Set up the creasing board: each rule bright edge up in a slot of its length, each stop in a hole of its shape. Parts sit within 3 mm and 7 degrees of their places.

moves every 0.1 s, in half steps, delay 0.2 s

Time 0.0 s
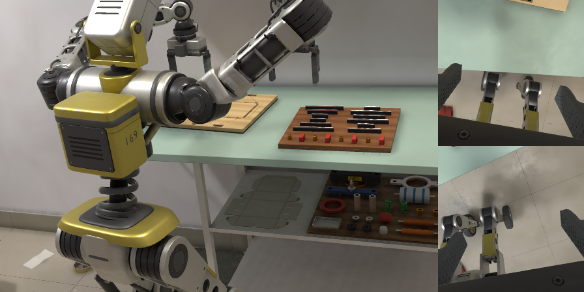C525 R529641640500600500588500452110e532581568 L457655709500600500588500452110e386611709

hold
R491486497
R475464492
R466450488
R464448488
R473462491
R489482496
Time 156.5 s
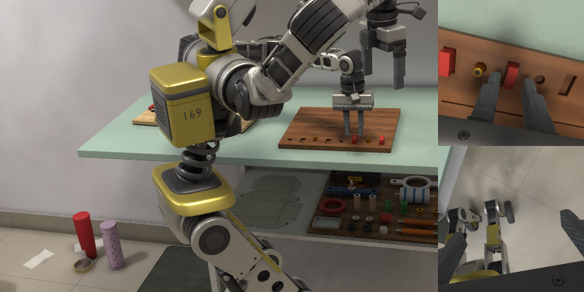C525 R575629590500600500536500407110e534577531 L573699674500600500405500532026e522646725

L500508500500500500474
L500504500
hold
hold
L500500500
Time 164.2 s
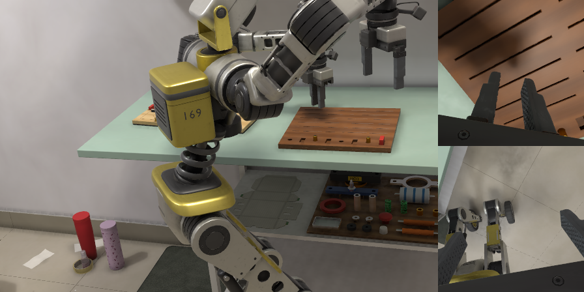C525 R575629590500600500536500407110e534577531 L557692716500600500554501416026e493641749

L568500399501464498500
L569500401500464500500
L570500399500464500500
L568504399500464500500
L567508402501466498500
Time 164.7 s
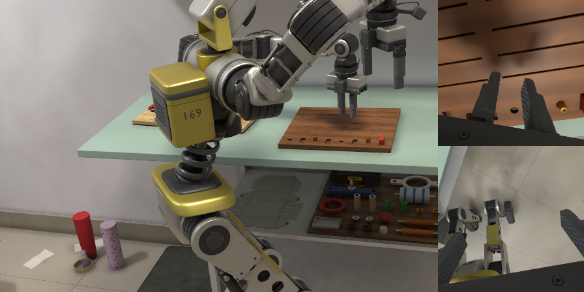C525 R575629590500600500536500407110e534577531 L576692689499600500579501438026e518643731

L559514414499466497500
L547518429499468497500e540500427
L533520452498476499500
L520516473501484498500
L508512488
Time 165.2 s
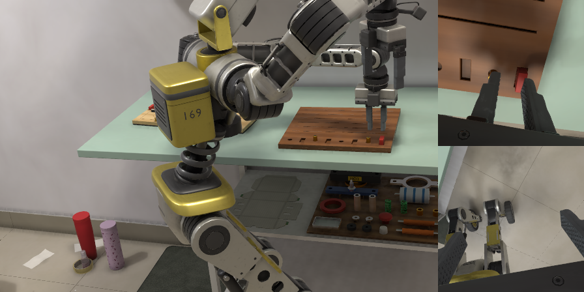C525 R575629590500600500536500407110e534577531 L590696668499600500593501463026e531644710

L503504497
hold
hold
L499508502
L501518503
L502522501
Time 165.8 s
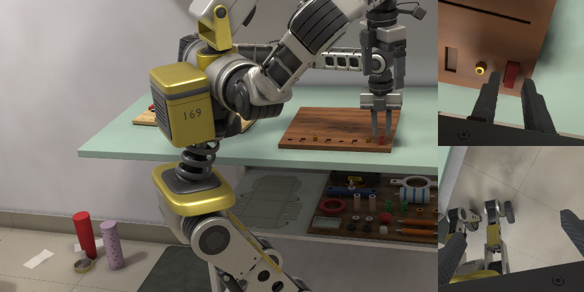C525 R575629590500600500536500407110e534577531 L591698667500600500594500466026e532645708

L501520498
L498516499
L499510502500500500474
hold
L500502500
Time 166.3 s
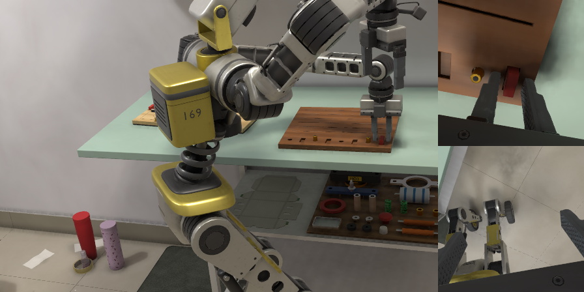C525 R575629590500600500536500407110e534577531 L591702667500600500594500466018e531647707

hold
L500500500
L500492500
L500484500
L500474500
L499472502
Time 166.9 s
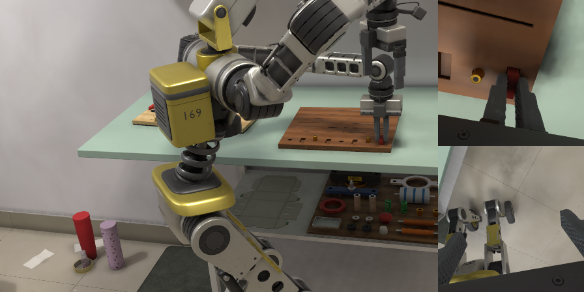C525 R575629590500600500536500407110e534577531 L591701667500600500594500466011e531646708

L491472508
L476474519
L454478537
L433484555499502502500e455498582
L415490570
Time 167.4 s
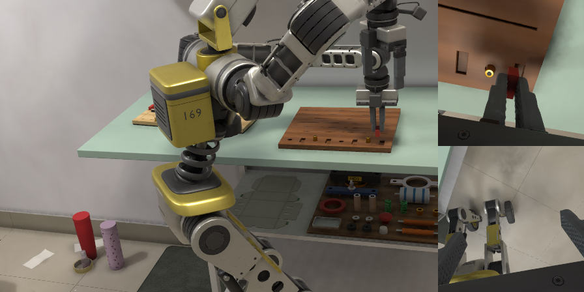C525 R575629590500600500536500407110e534577531 L586694671501600501594499466011e529645715

L405494580499502502500
L400498584
L398500584499502502500
L398500584
L398500584e388486570
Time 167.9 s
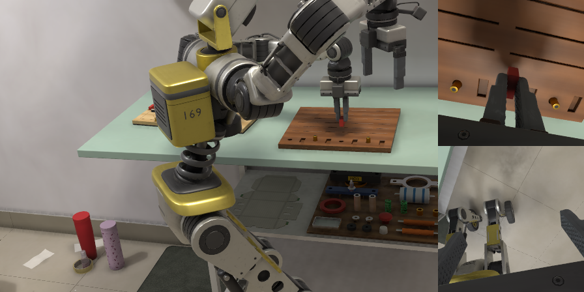C525 R575629590500600500536500407110e534577531 L561692692501600500593499464011e507646740

L400502584501502503500e379478563
L400502584
L400502584500502500500
L398500582500502500500
L398500582499502502500
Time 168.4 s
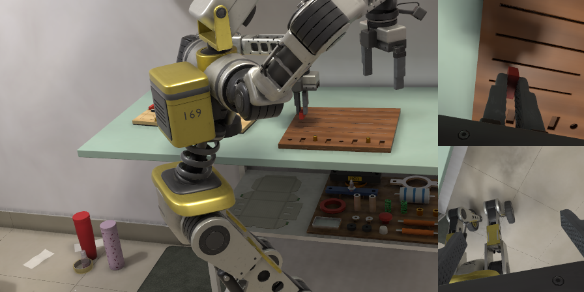C525 R575629590500600500536500407110e534577531 L534692714501600500593499463011e474640755

L400500584499502502500
L402500585
L400500582502502501500
L398500584
L400500584e400444445
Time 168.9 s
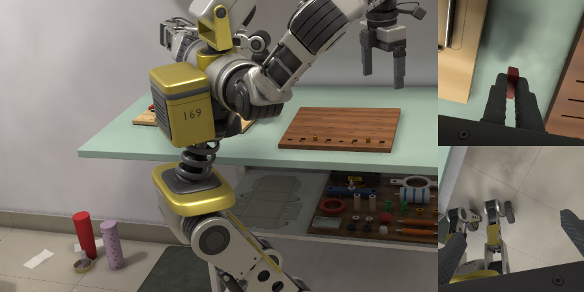C525 R575629590500600500536500407110e534577531 L507692736500600500592500461011e437625751

L400500584500502500500e416454442
L400500582e431458443
L400498584e446466448
L400500582499502502500e456478455
L400500582
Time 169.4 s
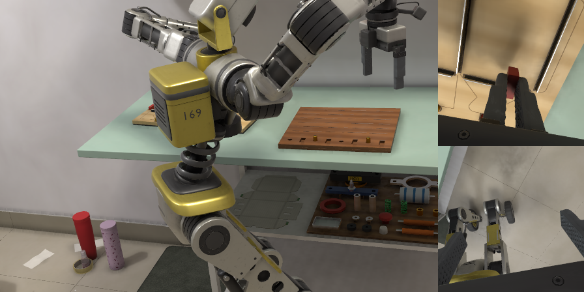C525 R575629590500600500536500407110e534577531 L479692759501600500592499460011e415612736

L400500582502504501500
L400500584
L402500583
L402500583499502502500e496516501
L400500582
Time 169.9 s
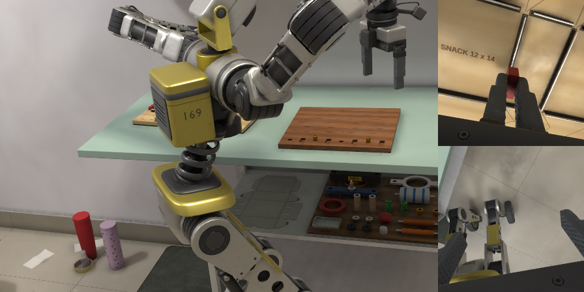C525 R575629590500600500536500407110e534577531 L452692781501600500591499459011e409609730

L400502582500502500500
L403504581502504501500
L415508570
L431510559
L454510541
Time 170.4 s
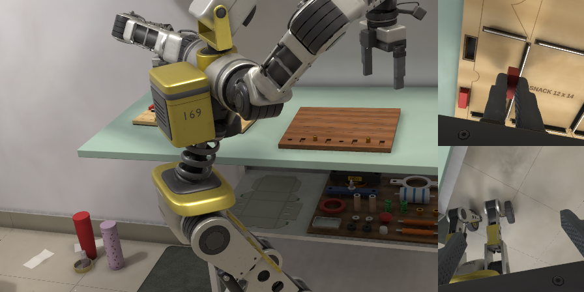C525 R575629590500600500536500407110e534577531 L426693802501600500590499457011e412616735

L473510525
L488512511
L497512503
L500508500
L502504501
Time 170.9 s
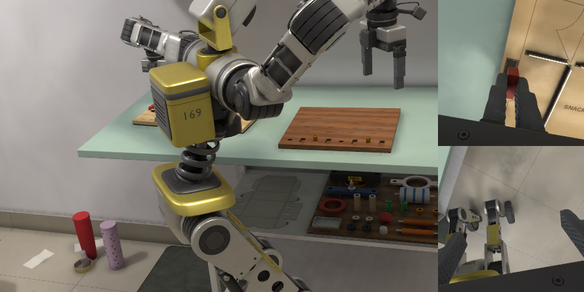C525 R575629590500600500536500407110e534577531 L419696808500600500590500456011e416620739

hold
L500500500
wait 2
L500506500
L499514502
L499518502
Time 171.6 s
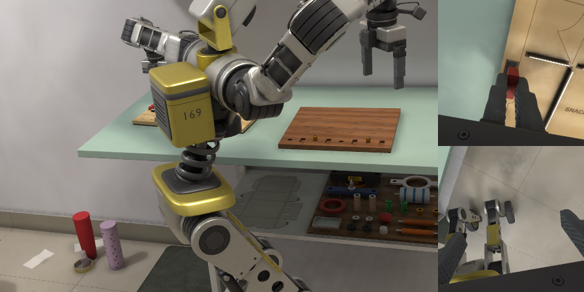C525 R575629590500600500536500407110e534577531 L419697808500600500590500456011e417621739

L500518500
L500518500
L500518500
L500514500
L500510500
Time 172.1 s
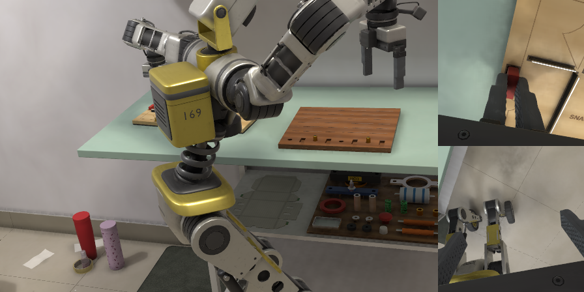C525 R575629590500600500536500407110e534577531 L419701808500600500590500457011e418622740

hold
hold
L500500500500502500515
hold
L500500500500500500500
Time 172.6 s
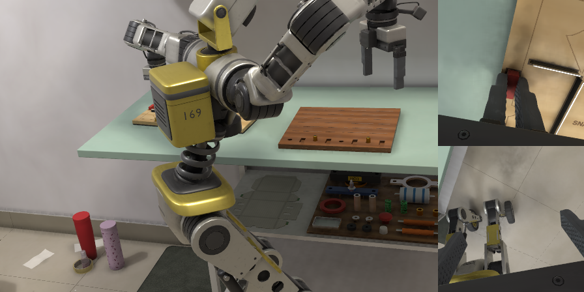C525 R575629590500600500536500407110e534577531 L419703808500600500590500456011e418623741

hold
hold
L500492500
L501482498
L511470493
L524462485
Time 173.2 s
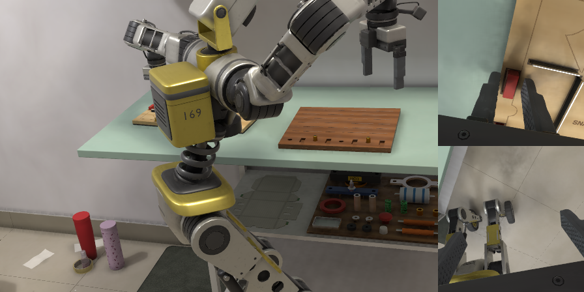C525 R575629590500600500536500407110e534577531 L419702808500600500590500456026e418622740

L548464472500502500500
L569472460
L588480447500502500500
L596486440498504499500
L601492433
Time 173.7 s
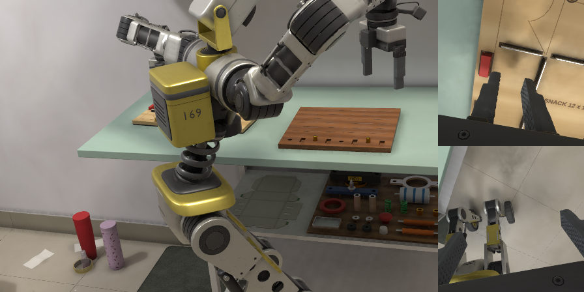C525 R575629590500600500536500407110e534577531 L431693801500600501589501455026e412615734

L600498430
L598500430500502500500e502496501
L598500428501504498500
L597500425499504497500
L593502424
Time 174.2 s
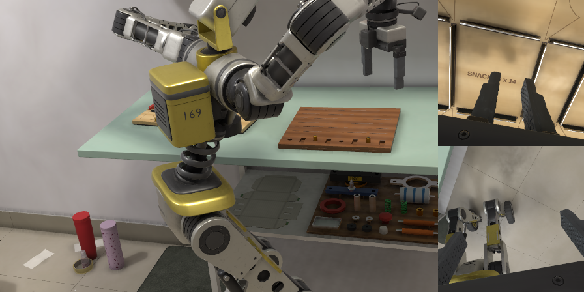C525 R575629590500600500536500407110e534577531 L458692783499600501588501453026e412612733

L591502423498502499500
L590500421500504500500
L587500418e533524532
L587500418498502499500
L585500417498502499500
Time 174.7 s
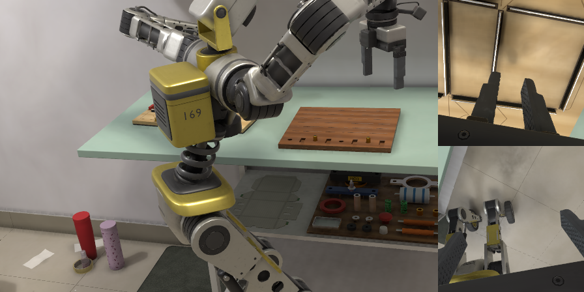C525 R575629590500600500536500407110e534577531 L483692762500600501586501450026e419614740

L583502412500502500500
L581500411500502500500
L579500411498502499500
L577500410498502499500
L576500406500502500500
